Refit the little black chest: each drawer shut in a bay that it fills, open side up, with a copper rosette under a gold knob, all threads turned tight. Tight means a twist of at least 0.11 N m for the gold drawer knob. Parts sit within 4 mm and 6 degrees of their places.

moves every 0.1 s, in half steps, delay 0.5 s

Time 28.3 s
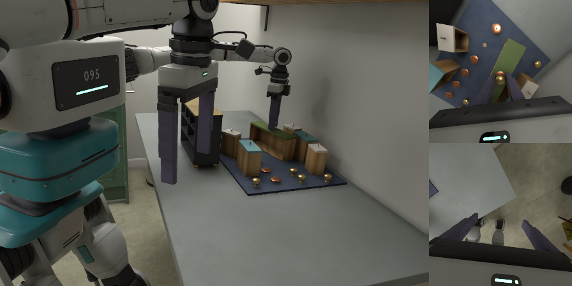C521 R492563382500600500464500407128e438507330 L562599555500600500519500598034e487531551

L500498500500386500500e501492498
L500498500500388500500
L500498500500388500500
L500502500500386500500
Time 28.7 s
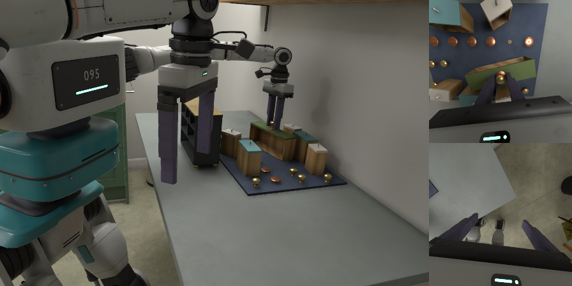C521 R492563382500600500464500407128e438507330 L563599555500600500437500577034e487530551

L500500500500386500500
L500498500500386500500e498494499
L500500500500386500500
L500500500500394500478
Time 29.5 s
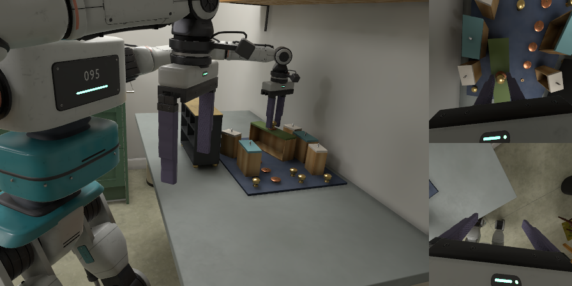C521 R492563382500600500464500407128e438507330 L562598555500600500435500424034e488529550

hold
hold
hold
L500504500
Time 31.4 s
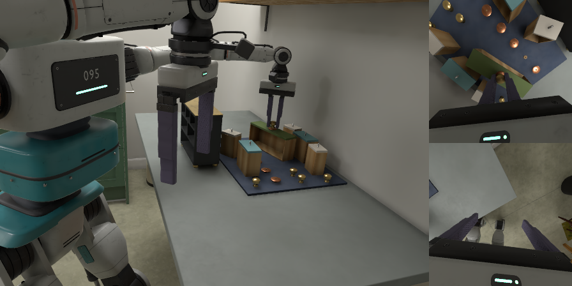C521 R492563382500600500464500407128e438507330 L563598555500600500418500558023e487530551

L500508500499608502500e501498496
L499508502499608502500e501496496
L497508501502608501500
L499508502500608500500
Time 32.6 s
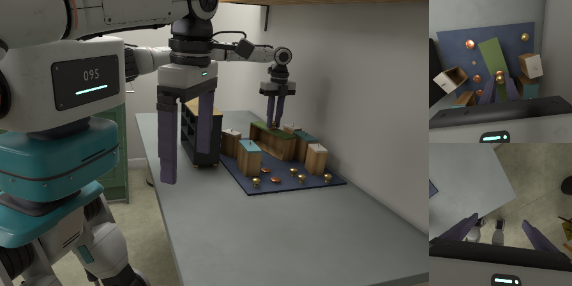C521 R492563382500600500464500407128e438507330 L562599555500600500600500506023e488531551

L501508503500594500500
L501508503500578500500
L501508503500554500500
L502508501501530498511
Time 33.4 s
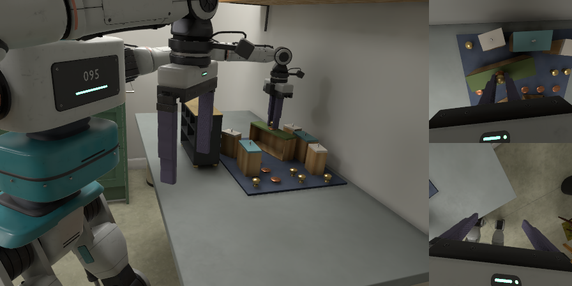C521 R492563382500600500464500407128e438507330 L562599555500600500533500406023e488531551

hold
L498500499501492498500
L500500500500452500500
L500498500500408500500
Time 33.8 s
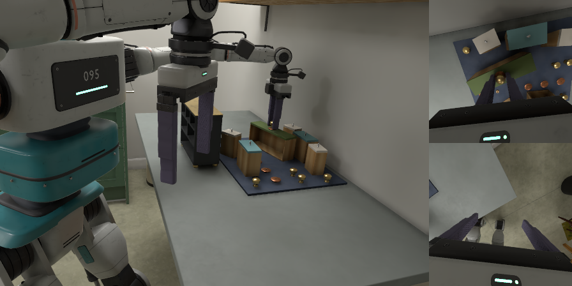C521 R492563382500600500464500407128e438507330 L563600555499600500527500404034e488532550

L500498500500390500500e500494500
L500498500500386500500
L500498500500386500500
L500500500500386500500
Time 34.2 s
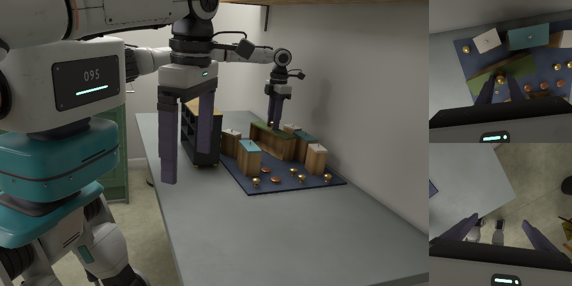C521 R492563382500600500464500407128e438507330 L562600555500600500542500409034e488532551

L500500500500386500500e503494499
L500500500500386500500
L500498500500386500500
L498498499499386502500
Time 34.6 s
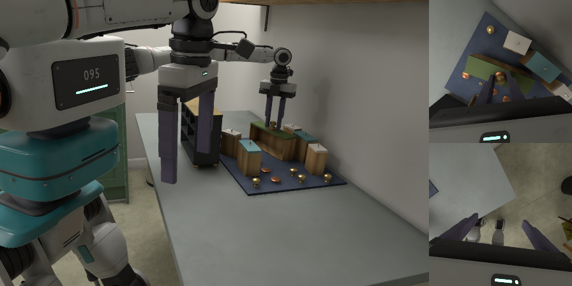C521 R492563382500600500464500407128e438507330 L563599555500600500596500473034e487531551

L500498500500386500500
L500500500500386500500e500494500
L500500500500386500500
L500498500500386500500
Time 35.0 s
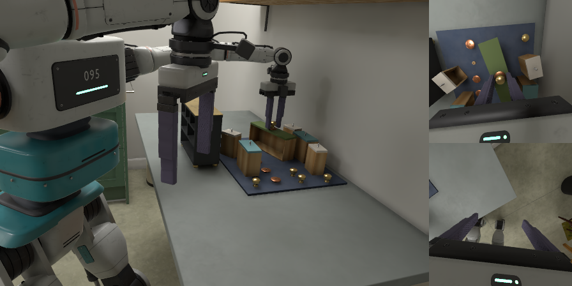C521 R492563382500600500464500407128e438507330 L563599555500600500582500557034e487531551

L500498500499386502500
L500498500500386500500e501494498
L501500498500386500500
L500498500500386500500
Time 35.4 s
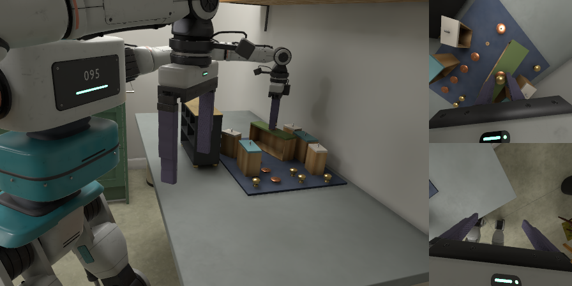C521 R492563382500600500464500407128e438507330 L563599555500600500497500600034e487530551

L499498502500386500500
L500500500500386500500e496498501
L498500499500388500500
L500498500500388500500
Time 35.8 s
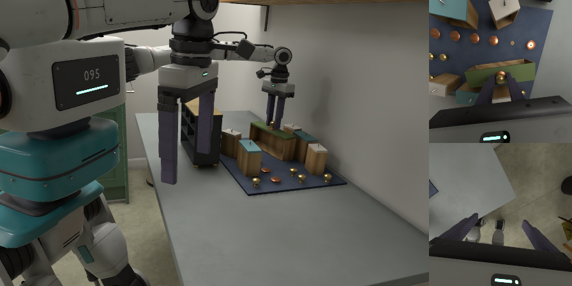C521 R492563382500600500464500407128e438507330 L563598555500600500429500570034e488530551

L500500500500386500500e501494498
L500500500500386500500
L500496500500386500500
L500498500500394500478
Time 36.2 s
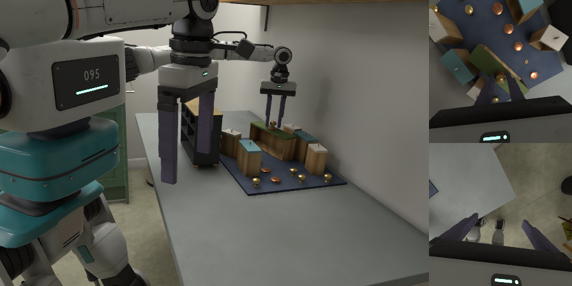C521 R492563382500600500464500407128e438507330 L563598555500600500400500490034e488530551

L500500500500434500500
hold
hold
L500500500501500498500
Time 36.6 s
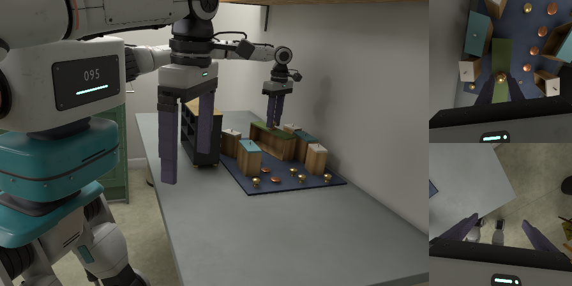C521 R492563382500600500464500407128e438507330 L562598555499600500444500417034e488529550

hold
L500500500500500500500
hold
L500500500
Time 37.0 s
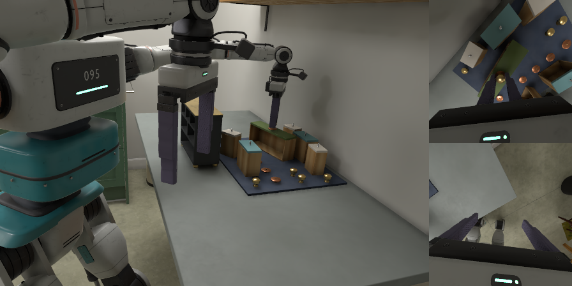C521 R492563382500600500464500407128e438507330 L562598555499600500470500405023e488530550

hold
hold
L500504500
L500508500500508500500
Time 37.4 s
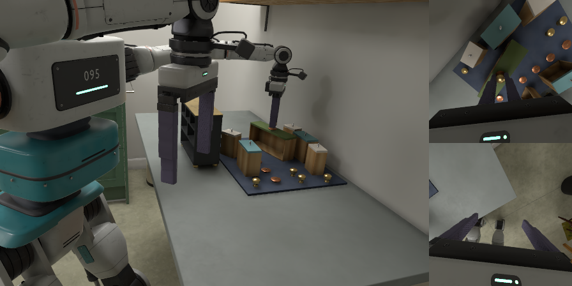C521 R492563382500600500464500407128e438507330 L562598555500600500471500404023e487530551

L500508500500546500500e498494499
L500508500500586500500
L500508500500604500500
L500508500500608500500
L500508500500608500500
L500508500500608500500
L500508500500608500500e500496500
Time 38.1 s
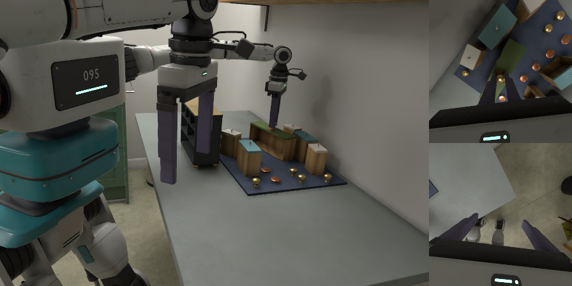C521 R492563382500600500464500407128e438507330 L562598555500600500449500414023e488529550

L500508500500608500500
L500508500500608500500
L500508500500608500500
L500508500500608500500
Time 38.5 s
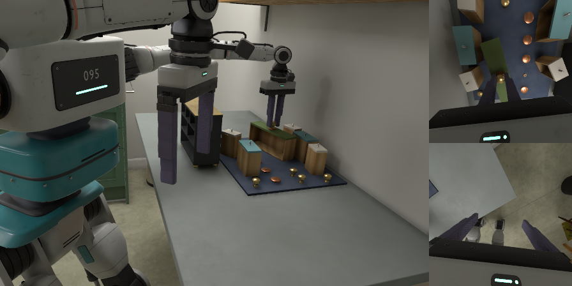C521 R492563382500600500464500407128e438507330 L563598555500600500402500479023e487530551

L500508500500610500500
L500508500500610500500e500498500
L500508500500608500500
L500508500500608500500
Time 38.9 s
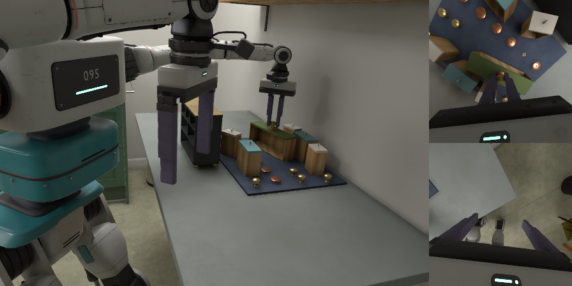C521 R492563382500600500464500407128e438507330 L563598555500600500418500557023e487530551

L500508500502608501500
L500508500502608501500
L500508500500608500500e497500501
L499508502500608500500e502498501
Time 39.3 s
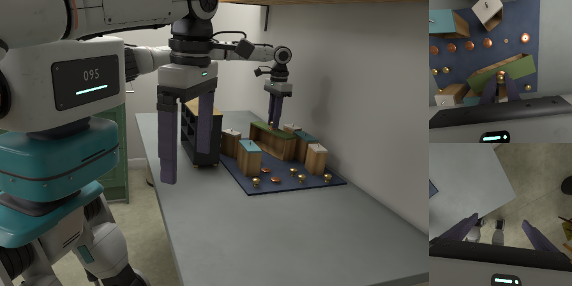C521 R492563382500600500464500407128e438507330 L563598555500600500486500599023e487530551

L500508500500608500500
L500508500500608500500
L500508500500608500500
L499508502500608500500e500498500
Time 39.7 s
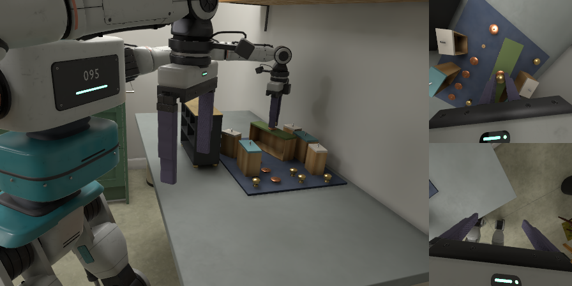C521 R492563382500600500464500407128e438507330 L563598555500600500571500571023e487531551

L499508502500608500500
L500508500500608500500
L500508500500606500500
L500508500500594500500
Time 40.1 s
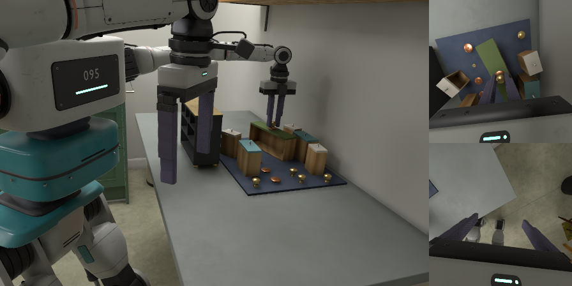C521 R492563382500600500464500407128e438507330 L563598555500600500600500506023e488531551

L500508500500578500500
L500508500500554500500
L500508500500530500511
L500508500500514500500
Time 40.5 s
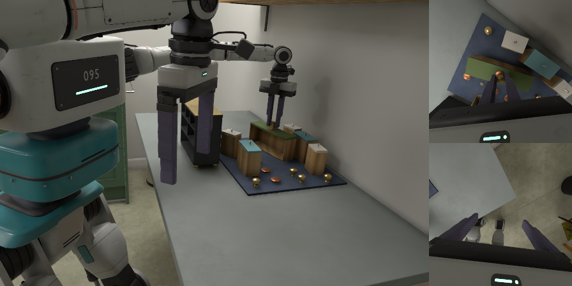C521 R492563382500600500464500407128e438507330 L562598555500600500573500432023e488531551

hold
hold
L500502500500492500500e498492499
L500498500500452500500
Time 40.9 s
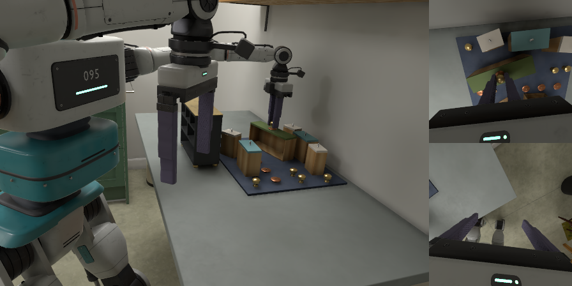C521 R492563382500600500464500407128e438507330 L562598555500600500531500405023e488532551

L500498500500408500500
L500500500500390500500
L500500500500386500500
L500500500500386500500e503494499
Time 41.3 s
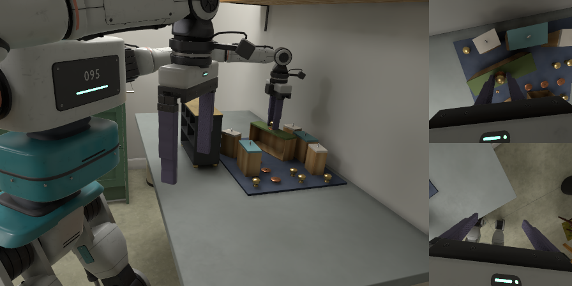C521 R492563382500600500464500407128e438507330 L562599555500600500528500404034e488531551

L500500500500386500500
L500498500500386500500
L500500500500386500500
L500500500502386501500e501494498
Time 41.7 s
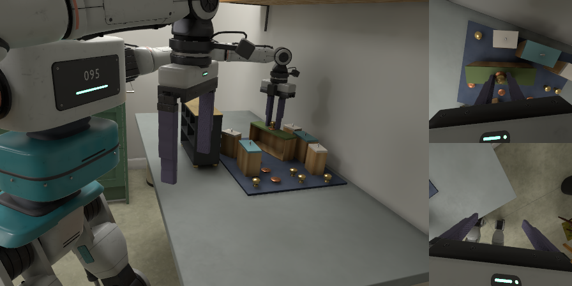C521 R492563382500600500464500407128e438507330 L562599555500600500588500453034e487532551

L500498500499386502500
L500498500500386500500
L500500500500386500500
L500500500500386500500
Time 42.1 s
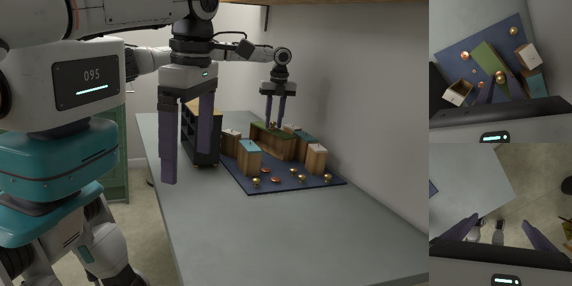C521 R492563382500600500464500407128e438507330 L562599555500600500596500528034e487531551

L500500500500386500500e498494499
L500500500500386500500
L500498500500386500500
L498500499500386500500
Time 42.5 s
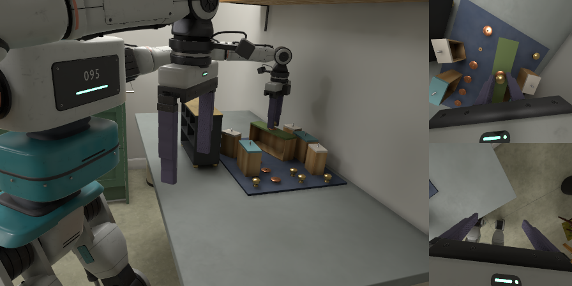C521 R492563382500600500464500407128e438507330 L563598555500600500540500592034e487531551

L498498499498386499500e499496502
L500498500498386499500
L502498501500386500500
L500500500500386500500
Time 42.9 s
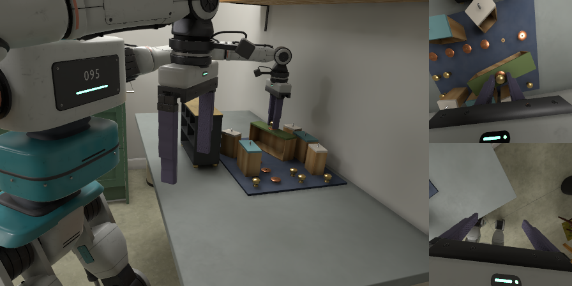C521 R492563382500600500464500407128e438507330 L563598555500600501455500589034e487530551

L500500500500386500500e498494499
L497500501500386500500
L500498500500386500500
L500500500500386500500
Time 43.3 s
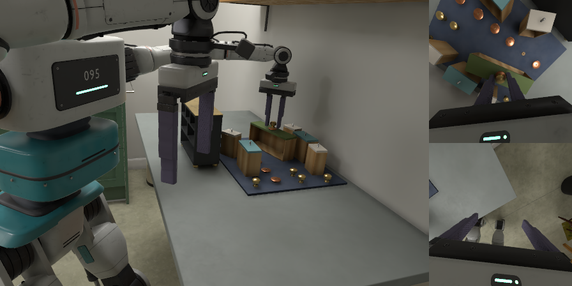C521 R492563382500600500464500407128e438507330 L562598555500600500402500522034e487530551

L502500501500394500478e499492497
L500500500500434500500
hold
L500500500500498500500
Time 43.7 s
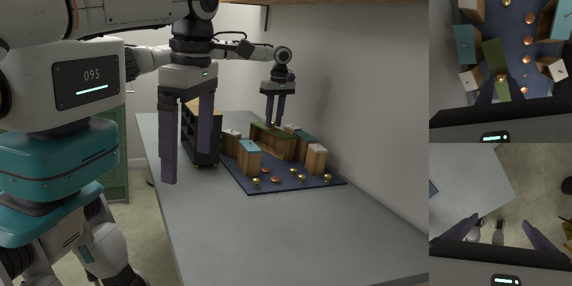C521 R492563382500600500464500407128e438507330 L562598555500600500421500439034e487530551

hold
hold
hold
hold
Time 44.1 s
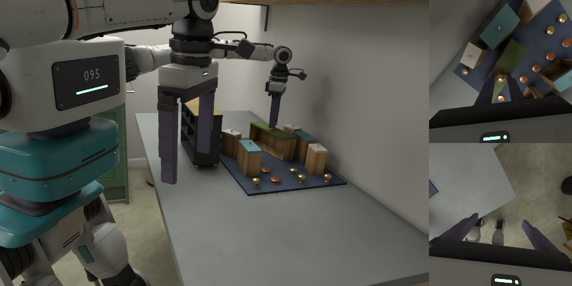C521 R492563382500600500464500407128e438507330 L562598555500600500471500404024e488529550

L500504500
L500508500500508500500
L500508500500544500500
L500508500500584500500
L500508500500602500500
L500508500500606500500
L500508500500606500500
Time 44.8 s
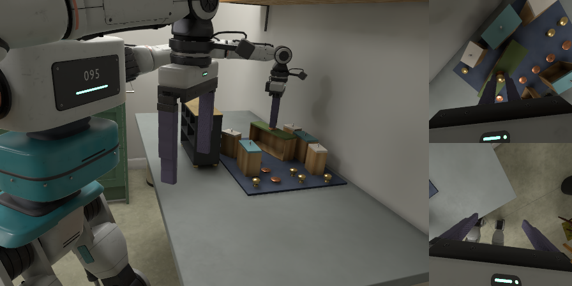C521 R492563382500600500464500407128e438507330 L562598555500600500471500404023e488529550

L500508500500606500500e497498501
L500508500499606502500e499498497
L500508500499604502500e501504498
L500510500500596500500e502502501
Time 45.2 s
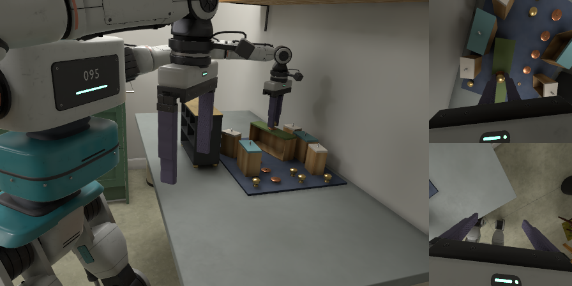C521 R492563382500600500464500407128e438507330 L563598555500600500415500448023e487530551

L500510500500588500500
L500512500500584500500
L500512500499584502500
L500514500499584502500
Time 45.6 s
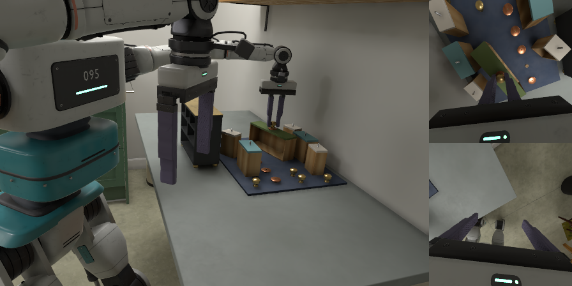C521 R492563382500600500464500407128e438507330 L563598555500600500401500515023e488530551

L500514500500584500500
L499514502500584500500e497502503
L500512500500578500500e502498501
L500508500502560501500
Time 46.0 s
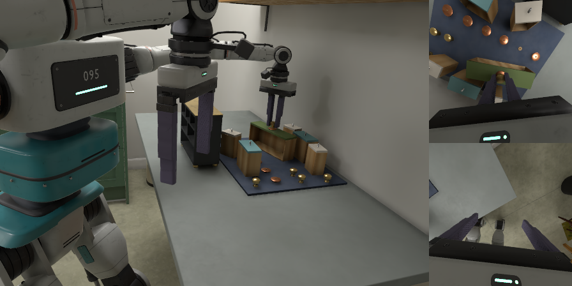C521 R492563382500600500464500407128e438507330 L563598555500600500431500573023e488530550

L500508500502542501500
L500508500499526502500
L500508500499514502500
L500506500500508500500
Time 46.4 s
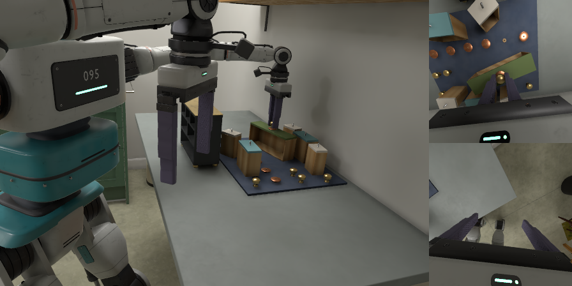C521 R492563382500600500464500407128e438507330 L563599555500600500493500600024e488530551

hold
hold
L500510500
hold
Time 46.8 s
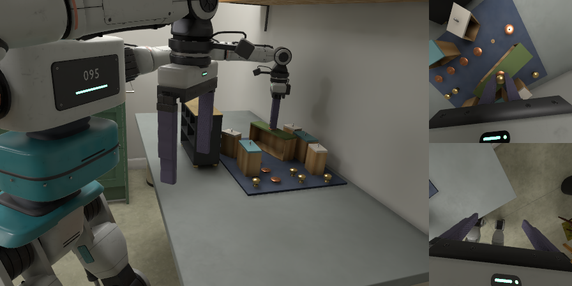C521 R492563382500600500464500407128e438507330 L563599555500600500513500599024e488531550

L500512500
L500512500500506500500
L499512502500526500500
L497512501499546502500
L497510501499542502500
L500510500501526503500
